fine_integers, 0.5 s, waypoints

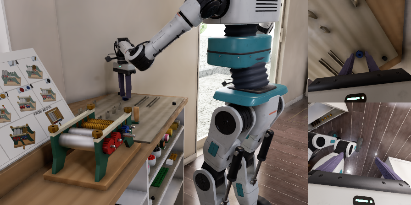R 164 -278 616, -30 14 -94, 4 -99 -16, 128. L 516 272 779, 0 0 -100, 100 0 0, 43. Base. Camera -638 1102 1175, 71 -63 -30, -67 -74 -2
16365,-27760,61567,-29490,-1010,4477,12800,51630,27227,77941,22211,22204,-40,4326,0,0,0

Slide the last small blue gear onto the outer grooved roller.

16374,-27787,61557,-29489,-1006,4478,12800,51628,27299,77071,22187,22196,14,326,-1,2,4
